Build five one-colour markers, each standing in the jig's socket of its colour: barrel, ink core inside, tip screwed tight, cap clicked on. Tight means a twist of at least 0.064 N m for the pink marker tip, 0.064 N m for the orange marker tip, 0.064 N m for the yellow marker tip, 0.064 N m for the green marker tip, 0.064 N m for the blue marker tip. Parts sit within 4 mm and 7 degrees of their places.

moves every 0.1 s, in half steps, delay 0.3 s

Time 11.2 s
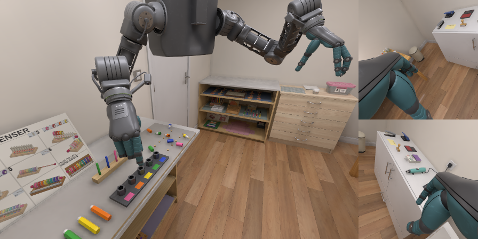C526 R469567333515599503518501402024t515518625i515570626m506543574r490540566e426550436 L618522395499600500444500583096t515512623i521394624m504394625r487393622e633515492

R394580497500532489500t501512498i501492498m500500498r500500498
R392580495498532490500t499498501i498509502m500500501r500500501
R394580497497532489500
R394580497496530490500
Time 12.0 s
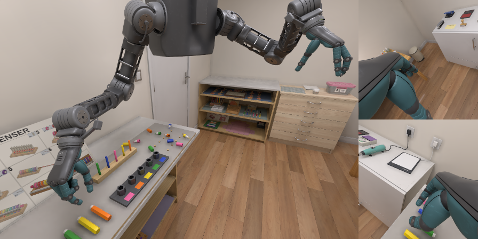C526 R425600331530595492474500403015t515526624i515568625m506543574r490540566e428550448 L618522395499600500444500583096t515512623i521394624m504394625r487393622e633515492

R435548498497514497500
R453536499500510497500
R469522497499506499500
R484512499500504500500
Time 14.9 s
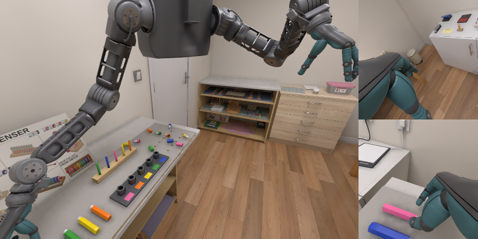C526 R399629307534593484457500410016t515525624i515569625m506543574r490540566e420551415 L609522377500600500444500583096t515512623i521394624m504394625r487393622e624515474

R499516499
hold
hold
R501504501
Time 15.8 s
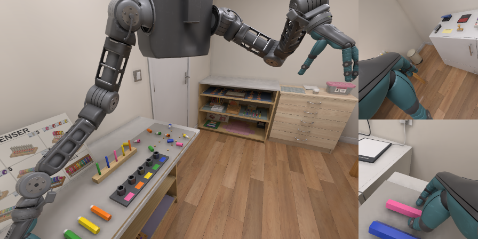C526 R401635304534593484457500410018t516523625i515568625m506543574r490540566e421551410 L609522377500600500444500583096t515512623i521394624m504394625r487393622e624515474

Rt498508499i500495500
Rt500505500
Rt500505500i500495500
Rt500505500i500495500
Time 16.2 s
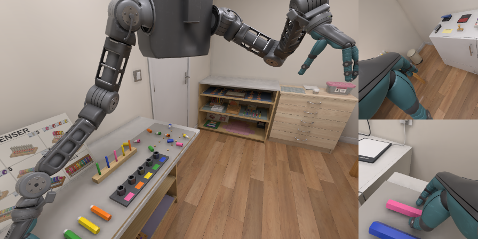C526 R401635304534593484457500410016t515525624i515569625m506543574r490540566e421551410 L609522377500600500444500583096t515512623i521394624m504394625r487393622e624515474

Rt500506500i501495500
Rt500507499i501495500
Rt499506499
Rt500509497i501494498m500500499r500500499
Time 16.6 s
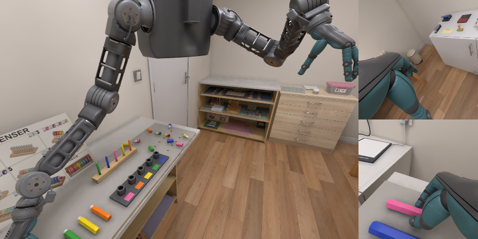C526 R400635305534593484457500410011t515527625i515562626m506543574r490540566e421551410 L609522377500600500444500583096t515512623i521394624m504394625r487393622e624515474

Rt500515496i501488496m500500497r500500497
Rt501519494i502484494
R500498500m500500497r500500497
R500486500t501519494m500500497r500500497
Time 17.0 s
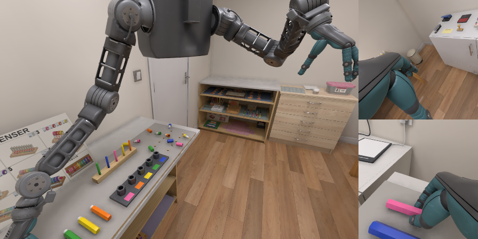C526 R400635305534593484457500410008t516528625i516560625m506543573r490540565e421551410 L609522377500600500444500583096t515512623i521394624m504394625r487393622e624515474

R503468503501500501500t501516496i502487496m500500497
R511446511503498508500t501511497i502492497m500500497r500500497
R520436525507496518500t501509498i501493498m500500497r500501497
R533442544514492534500t501509498i501491497m500500497
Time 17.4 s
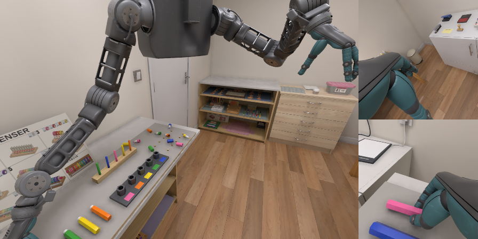C526 R401632305533593484457500410007t515530625i516560626m506544569r490540561e421551412 L609522377499600500444500583096t515512623i521394624m504394625r487393622e624515474

R544456558522492546500t501511497i501489496m500500497r500501498e520508568
R556468566523490554500t501513497i502487496m500500497r500501498e501498565
R554474570522490555500t501514496i502486495e481488557
R556478572522488555500t502516495i503485495m500501498r500501499e468482541
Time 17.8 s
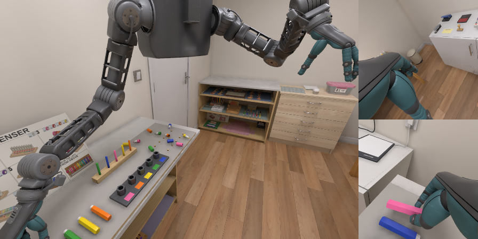C526 R406621313513599494461500408008t515530625i515560625m507544566r490541558e425553425 L609522377500600500444500583096t515512623i521394624m504394625r487393622e624515474

R554480570520490556500t502517495i503484494r500501499e462480524
R554480570520490556500e476486516
R556482572519490558500i502484494e487492507
R556482574518488556500e496498501
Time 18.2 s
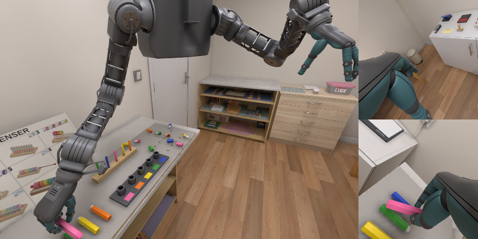C526 R416616328474596509468500405006t515531624i516559625m507545563r490543556e420550434 L609522377499600500444500583096t515512623i521394624m504394625r487393622e624515474

R554482576516490555500e509504503
R553482577515490554500
R556484577513490552500
R552486576512492548500e517508497
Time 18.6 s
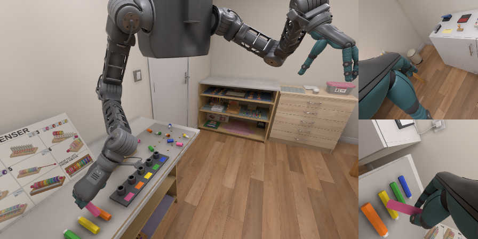C526 R426611344438577515475500403006t515531624i516559625m507545563r490543556e418549436 L609522377499600500444500583096t515512623i521394624m504394625r487393622e624515474

R547490569509494542500e514508491
R537498556506494534500e513506487
R532510548506496525500e517508491
R519520530504498518500t502515496i502486495
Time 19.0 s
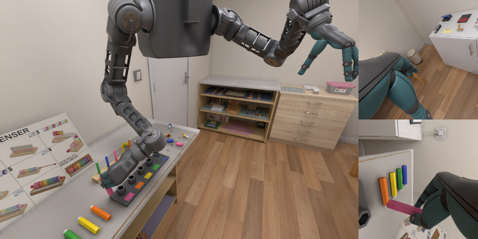C526 R436607359415550515482499402006t515531624i516559625m507545563r490543556e422551436 L609522377500600500444500583096t515512623i521394624m504394625r487393622e624515474

R509524514t502517495i503485494
R503518506t502512497i502489497
Rt501507498i501493498
Rm500500501r500500501
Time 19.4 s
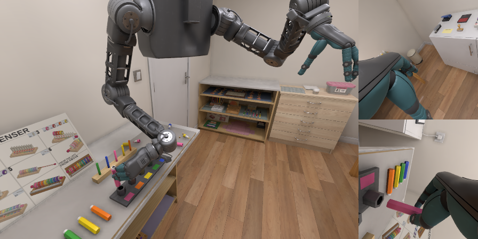C526 R440610366408538515484500401006t516531625i516559625m507545563r490543556e425552435 L609522377500600500444500583096t515512623i521394624m504394625r487393622e624515474

hold
R500500500500498500500
R501498501500492500500
R503496503500482500500
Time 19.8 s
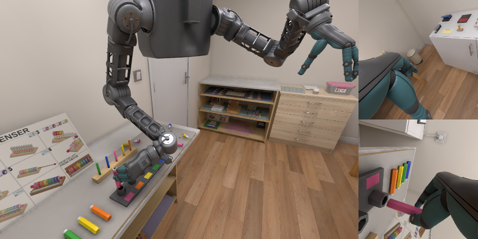C526 R440611366409538515484500401007t516530625i516560625m507545563r490543556e426552435 L609522377500600500444500583096t515512623i521394624m504394625r487393622e624515474

R503494506500470500500
R503494508499462499500
R502494510499462499500
R501496507499466499500
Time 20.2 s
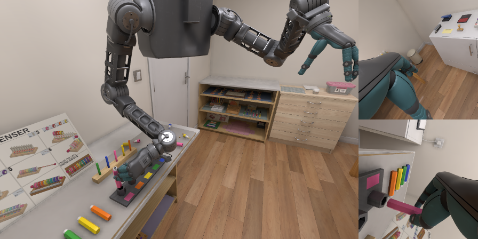C526 R441610366408538504496500400007t516530624i516560625m507545564r490543557e421550436 L609522377500600500444500583096t515512623i521394624m504394625r487393622e624515474

R503498506499472499500
R503500506500480500500
hold
hold
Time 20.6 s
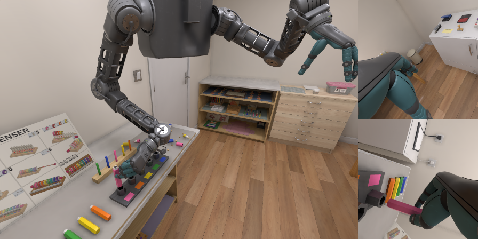C526 R442609367410539481520499402007t516530624i516560625m507545564r490543557e411545438 L609522377499600500444500583096t515512623i521394624m504394625r487393622e624515474

hold
R497502500500500500500
R497506500500498500500
R497510500501496501500
R500512500503496500500
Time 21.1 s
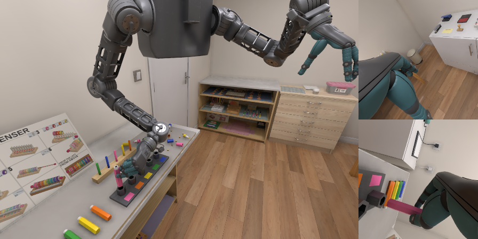C526 R442609367411539477524499403007t516530624i516560625m507545564r490543557e409544438 L609522377500600500444500583096t515512623i521394624m504394625r487393622e624515474

R501512499
R501512499
R500512500
R500512500
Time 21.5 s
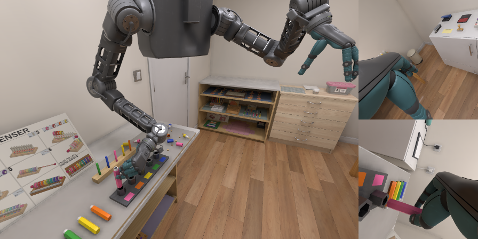C526 R442611367411539476527500404007t516530624i516560625m507545564r490543557e409544437 L609522377500600500444500583096t515512623i521394624m504394625r487393622e624515474

R500512500
R500512500
R500512500
R500512500
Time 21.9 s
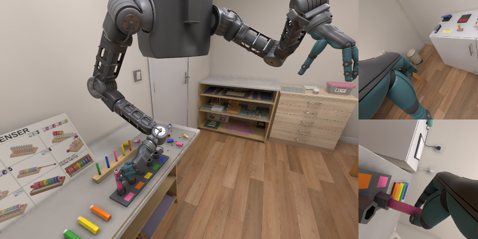C526 R442614367411539476527500404007t516530624i516560625m507545564r490543557e410545437 L609522377500600500444500583096t515512623i521394624m504394625r487393622e624515474

R500512500
R500512500
R500512500
R500512500
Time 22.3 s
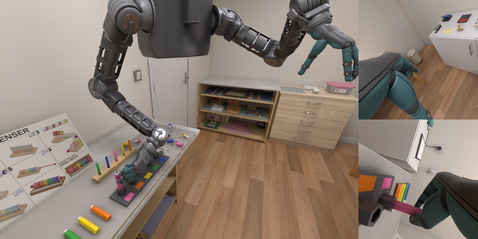C526 R442616367411539476527500404007t516530624i516560625m507545564r490543557e411545437 L609522377500600500444500583096t515512623i521394624m504394625r487393622e624515474

R500512500
R500510500
R501506501
hold
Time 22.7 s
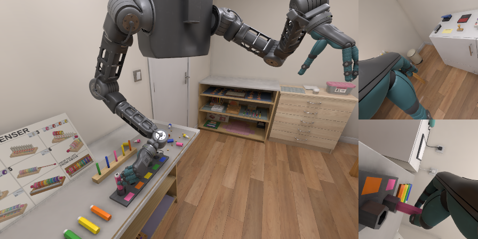C526 R441619367411539476527500404007t516530624i516560625m507545564r490543557e413546436 L609522377500600500444500583096t515512623i521394624m504394625r487393622e624515474

hold
hold
Rt500504499i501495498
R499500499500504500500t500501500i500499500
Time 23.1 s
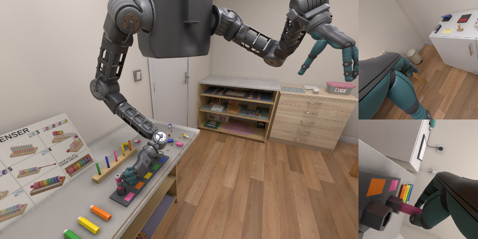C526 R442620367411539476527500404007t516530624i516560625m507545564r490543557e413546436 L609522377500600500444500583096t515512623i521394624m504394625r487393622e624515474

R499500499500506500500t500498500i500502500
R501500499500506500500t500496500i499504500
R507488501t500493500i499508500m500500502r500499501
R514474503501502499500t500495500m500498504r500498505
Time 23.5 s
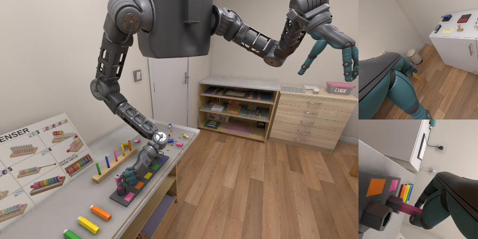C526 R441620367411539478524500403009t516529625i515561626m507545564r490543557e414547436 L609522377500600500444500583096t515512623i521394624m504394625r487393622e624515474

R518450504503504489500t500499500m500499503r500498506
R518434501504510479500i500501500m500498505r500498506e476484513
R497432492507518462500m500498504r500499504
R473440482508524443500t499501500m500499504r500500503
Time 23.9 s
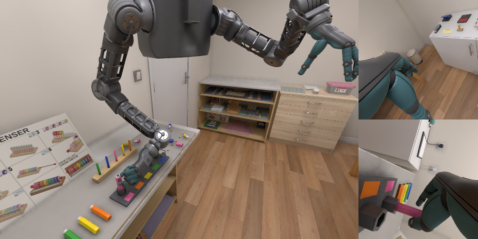C526 R444615368411542480522501402018t516523625i515569626m507543567r490541561e413546438 L609522377500600500444500583096t515512623i521394624m504394625r487393622e624515474

R453454476506528433500
R446466475504530431500m500501502
R445478474499532429500
R442486477495532428500m499501502
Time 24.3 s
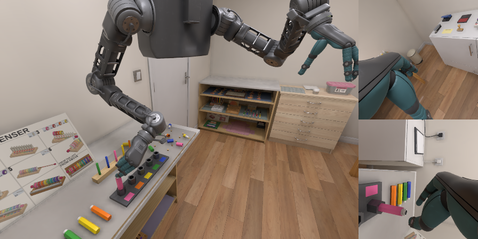C526 R441604365430571496507501400016t515525625i515569626m507542571r490540565e404538443 L609522377499600500444500583096t515512623i521394624m504394625r487393622e624515474

R442496479491530429500
R442506479487530431500e474440547
R440522478484530434500m500501501
R439538479481528437500
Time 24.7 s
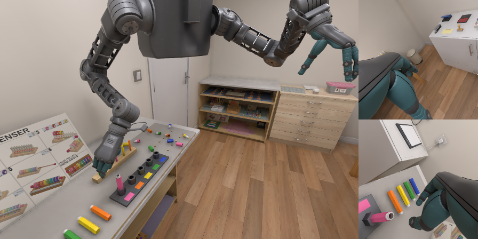C526 R431601361474596505484501401016t515525625i515569626m506543573r490541566e395526452 L609522377499600500444500583096t515512623i521394624m504394625r487393622e624515474

R445554482481524445500
R453566485484520456500
R467568488486514469500
R477562492490510479500
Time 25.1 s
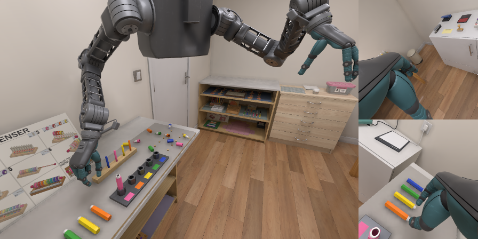C526 R420608356518598494465501406016t515525625i515569626m506543574r490541566e393519458 L609522377499600500444500583096t515512623i521394624m504394625r487393622e624515474

R487550496494506489500
R493536496497502494500
R499520499
hold
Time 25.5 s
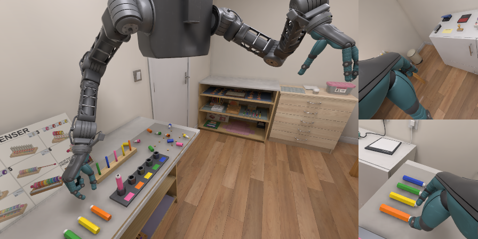C526 R415621354533593485458501409016t515525625i515569626m506544574r490541566e396524456 L609522377500600500444500583096t515512623i521394624m504394625r487393622e624515474

hold
hold
R508506494
R517516489500502500500
R528528480
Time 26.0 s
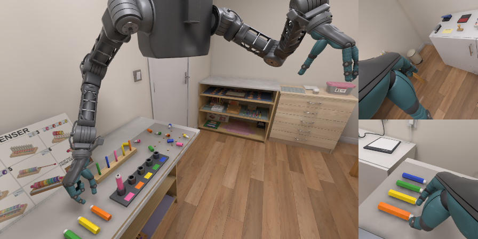C526 R415623354534593484458500409016t515525625i515569626m506544574r490541566e396526455 L609522377500600500444500583096t515512623i521394624m504394625r487393622e624515474

R531536477499502501500
R527540479
R520540486
R510532493
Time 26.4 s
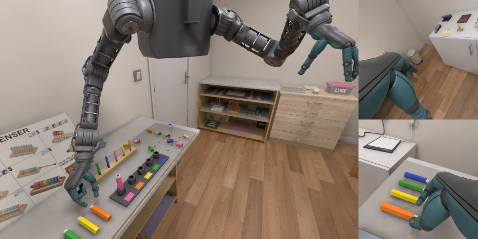C526 R419627351534593484457500410016t515525625i515569626m506544574r490541566e402532453 L609522377500600500444500583096t515512623i521394624m504394625r487393622e624515474

R504522499
R499512501
hold
hold
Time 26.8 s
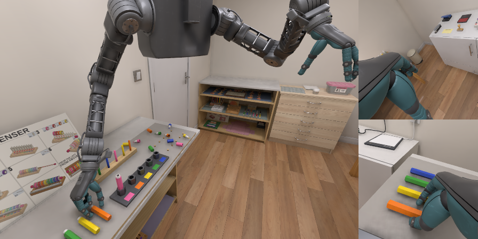C526 R423635348533593483457500410016t515525625i515569626m506544574r490541566e406537450 L609522377500600500444500583096t515512623i521394624m504394625r487393622e624515474

R501504501
Rt499506500i500494500
hold
Rt499507500i500493500
Rt499508499i501493500
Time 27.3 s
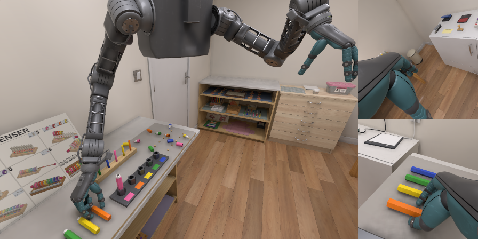C526 R422635348534593484457500410017t516524625i515569626m506544574r490541566e406537450 L609522377499600500444500583096t515512623i521394624m504394625r487393622e624515474

Rt499508499i501493500
Rt499509499i501493500
Rt500508498i501495498
R500506500t500514496i501490496m500500498r500500499
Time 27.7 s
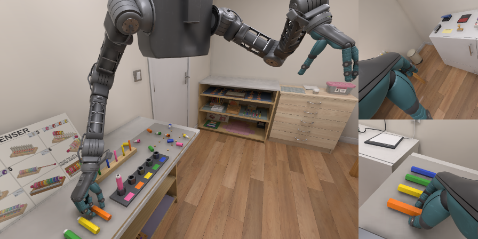C526 R422635348534593484457500410011t516526626i515560626m506544574r490541566e406537450 L609522377499600500444500583096t515512623i521394624m504394625r487393622e624515474

Rt501520494i503486494m500500497r500500497
Rt501521494i503485494m500500497
R500502500i502487495m500500497r500500497
R499488499m500500497r500500497
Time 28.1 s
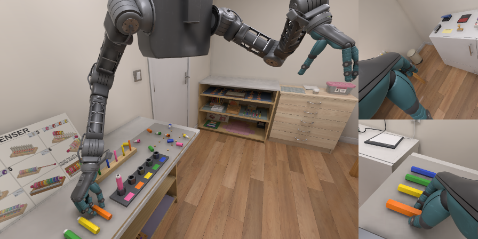C526 R422635348534593484457500410010t516526625i516557625m506544573r490541565e406537450 L609522377499600500444500583096t515512623i521394624m504394625r487393622e624515474

R503468497500500503500m500500497
R516446496506496511500t502518495i502490496m500500497r500500497e487482513
R535436495510492524500t502513497i501494498m500500497e494488511
R558444492516488541500t502511497i501494498m500500497r500501497e513512498
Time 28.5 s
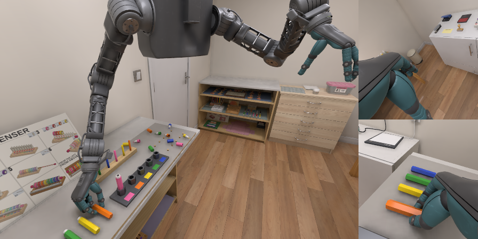C526 R422634348533593484457500410007t515528625i516556625m506544569r490541561e405536451 L609522377500600500444500583096t515512623i521394624m504394625r487393622e624515474

R575460492522484552500t502509498m500500497e534536480
R581472492523482562500t502511497i501491497e545550460
R575476498523480568500t502513497i501490497m500501498r500501499
R567482506522480572500t502514496i502488496
